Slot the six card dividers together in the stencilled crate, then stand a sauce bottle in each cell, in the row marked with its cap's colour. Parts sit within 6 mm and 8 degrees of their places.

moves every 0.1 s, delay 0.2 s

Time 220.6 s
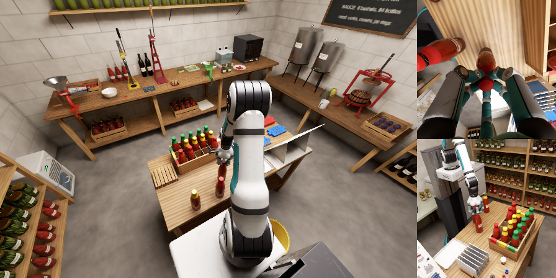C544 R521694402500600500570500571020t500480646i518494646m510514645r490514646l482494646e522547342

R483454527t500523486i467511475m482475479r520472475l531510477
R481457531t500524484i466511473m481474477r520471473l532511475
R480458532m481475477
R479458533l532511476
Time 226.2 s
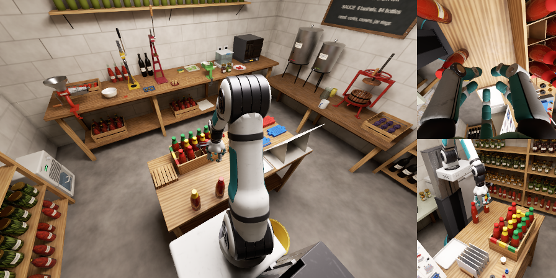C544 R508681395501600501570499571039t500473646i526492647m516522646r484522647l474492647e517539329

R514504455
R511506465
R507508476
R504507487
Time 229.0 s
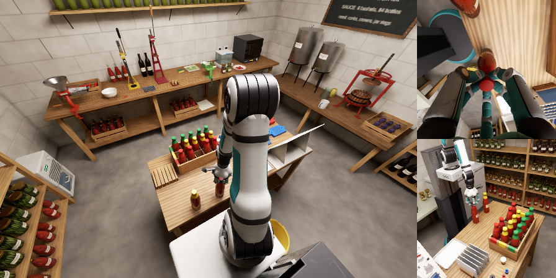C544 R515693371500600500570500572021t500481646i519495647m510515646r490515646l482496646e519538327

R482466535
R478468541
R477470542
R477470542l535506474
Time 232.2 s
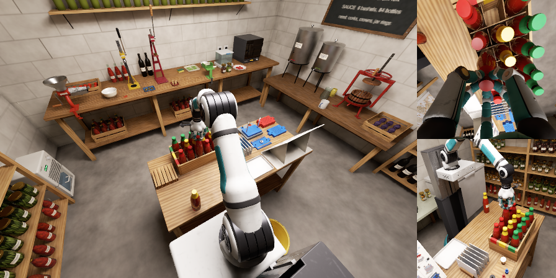C544 R479679438499600498570502572021t500480646i519495647m511515645r490515646l482495646e504564354

R500519499t500521488i471506481m487480485r514479484l528505482
R500511499t500507497i489502495m495493496r505492496l510501495
R501505499t500499500i500500501m501500500r500500501l500499500
Ri501500500r500501500
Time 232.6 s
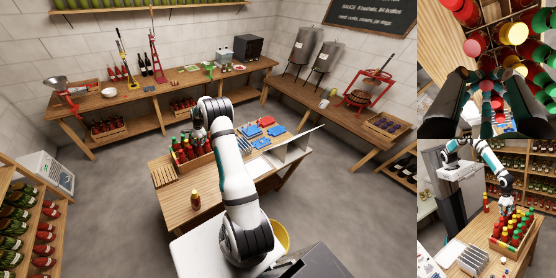C544 R479692438499600499570501572021t500480647i519495647m511515645r490515646l482495646e502570358

Rt500500499m500500499r500500499l500500499
Rt500500499i500500499m500500499r500500499l500500499
Rt500498499i502499499m501502499r498502499l498499499
Rt500496500i504498499m503504500r497504500l496499500
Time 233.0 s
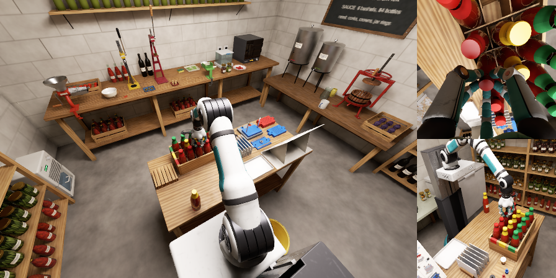C544 R479693438499600499570501572025t500478647i521494647m512517646r489516647l480494647e502571359

R500498498t500496500r497504500l496498500
R500494498t500499500i502499500m501502500r499502500l498499500
R500486499t500498500i503499500m502503501r498503500l497499500
R500478499
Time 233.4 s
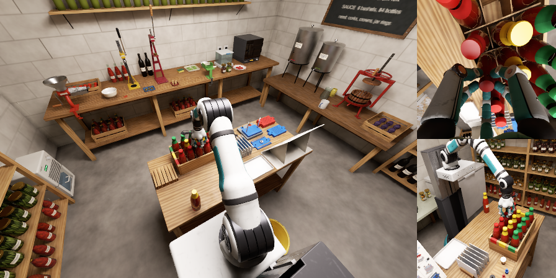C544 R479693438499600499570501572034t500474647i524493646m514520645r486520646l477493646e502570359

R500471495r498502500
R501469489
R501477477
R500488464
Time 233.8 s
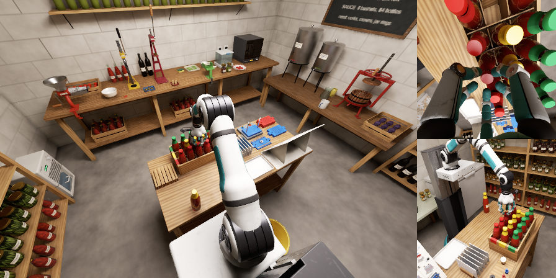C544 R479685437499600499570501572038t500473647i526492646m515522646r485522646l475492646e503566356

R499496452
R499499446
R499501443500500500500
R500501443
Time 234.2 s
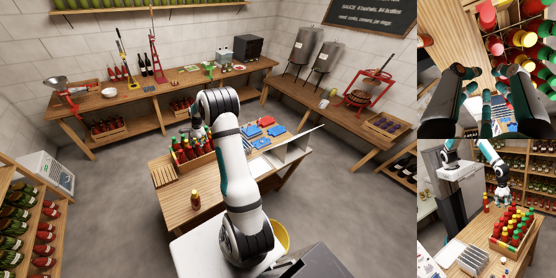C544 R479679424499600499570501572038t500472647i526492646m516522646r484522646l474492646e504555346

R500501443
R500501443
R499501443
R500501443
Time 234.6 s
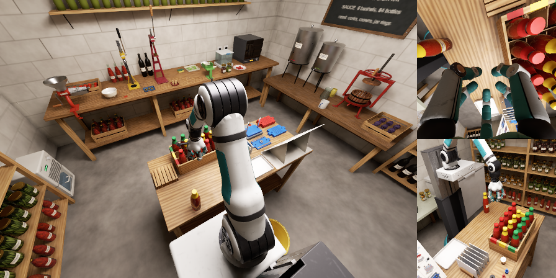C544 R478680400499600500570501572038t500472647i527492646m516522646r484522646l474492646e504544334

R500501443
R500501443500500499500
R500502445
R500504448
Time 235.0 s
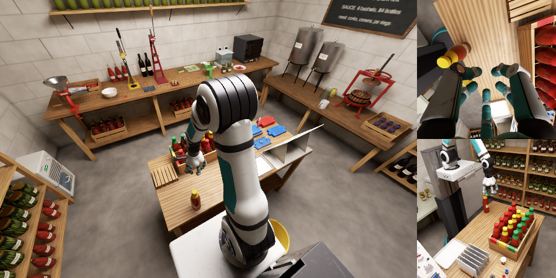C544 R477681373500600500570500572038t500472647i527492646m516522646r484522646l474492646e505535318

R500507460
R501509473
R501506487
R501502496
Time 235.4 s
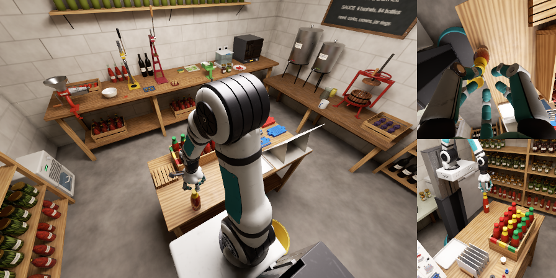C544 R477683355501600500570499572038t500472647i527492646m516522646r484522646l474492646e505533312

hold
hold
hold
hold
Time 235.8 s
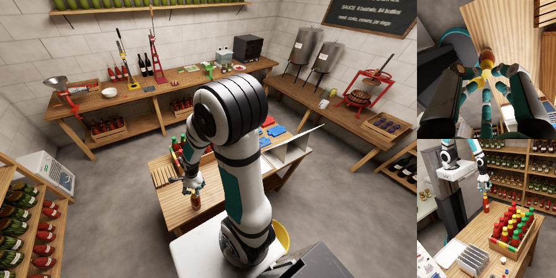C544 R477685351500600500570500572038t500472647i527492646m516522646r484522646l474492646e505533311

R501511500
R501522500
R501524501500501500500
R501520501t500502500i499500500m500499500r501499500l501500500
R502512500t500505500i496501500m498496500r503496500l504501500
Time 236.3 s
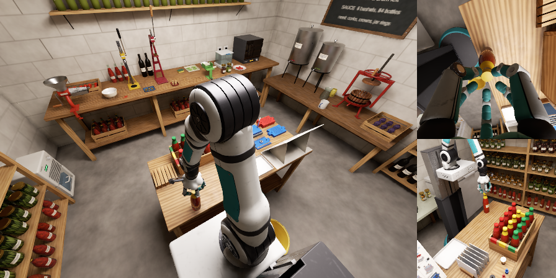C544 R477689351500600500570500572038t500472647i527492646m516522646r484522646l474492646e502535316

R502506499t500505500
Rt500505500i495501500m497496500r503496500l504501500
Rt500505500i495501500m497496500r503496500l504501500
Rt500505500i495501500r503496500l504501500
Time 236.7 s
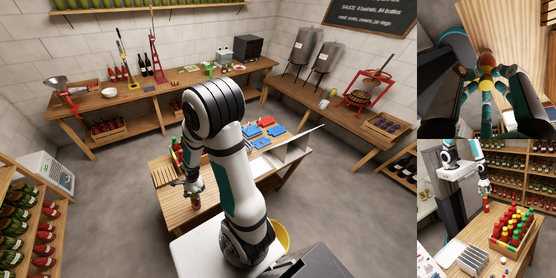C544 R477696351500600500570500571031t500477647i524493646m514519646r486519646l477493646e498538321

Rt500503500i495501500m497496500r503496500l504501500
Rt500500499i495502500m497496500r500500499l505502500
Rt500507497i493502497m495494497r505493496l507502497
Rt500517491i480507487m488484487r513482487l520507487
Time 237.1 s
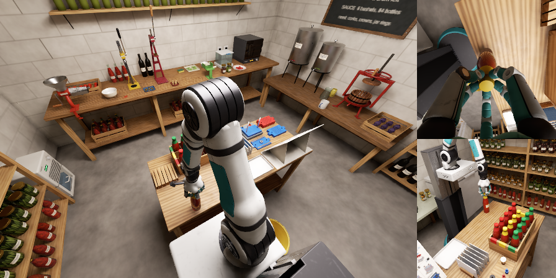C544 R477695351500600500570500571024t500479647i519494648m512516647r488516647l481494648e498538321

Rt500526484i469510476m481474476r520473477l531510476
Rt500526483i467511474m480472474r521471474l533511474
Ri468510475l532510475
hold
R502498501
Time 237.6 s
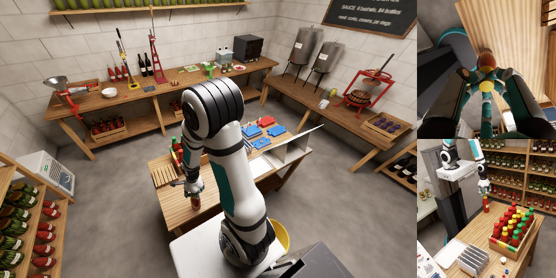C544 R477696351500600500570500571020t500482646i517494646m511515646r489515646l482495646e498538321

Rm480473475l532509475
hold
hold
R501488501
R499476504
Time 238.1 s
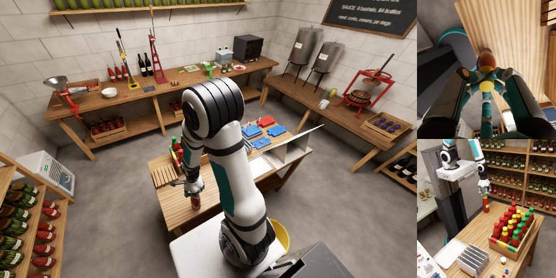C544 R477696352500600500570500571020t500482646i517494646m511515646r489515646l482495646e498538321

R495465514
R491459524
R488457533
R486458538
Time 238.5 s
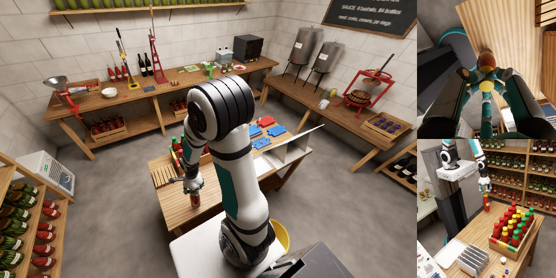C544 R476688354500600500570500571020t500482646i517494646m511515646r489515646l483495646e502535316

R485460539
R485460539
R486460538
R486459538
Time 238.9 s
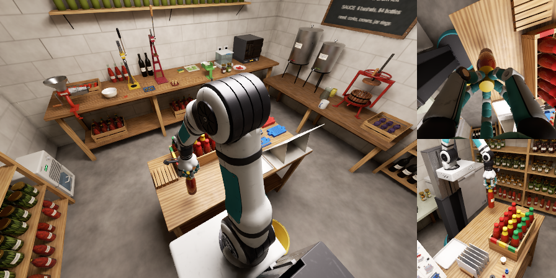C544 R469669372500600500570500571020t500482646i517494646m511515646r489515646l482495646e506533312

R485459538
R485460538
R485460538
R486460538
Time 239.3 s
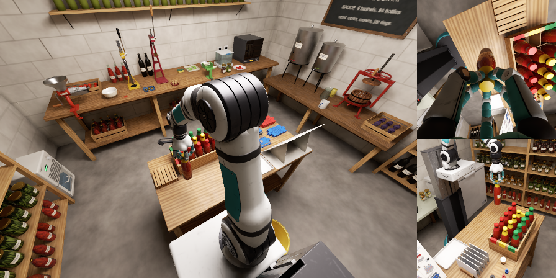C544 R463654386500600500570500571020t500482646i517494646m511515646r489515646l483495646e506534314

R486460539
R485463539
R483472542i468511474r519472475
R482483546
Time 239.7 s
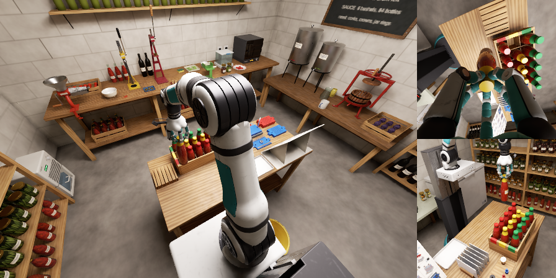C544 R455636405501600499570500571020t500482646i517494646m511515646r489515646l483495646e502538323

R481492549
R482498548
R485506539
R490514528
